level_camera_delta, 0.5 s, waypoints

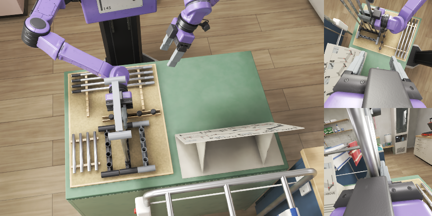R -136 1122 534, 13 0 -99, -99 0 -13, 16. L 29 974 732, -41 87 -27, -28 16 95, 74. Base. Camera 1357, 1 88 47, 100 -1 0

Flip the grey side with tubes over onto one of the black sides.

R500499499500500500514 L500500500 B500500500
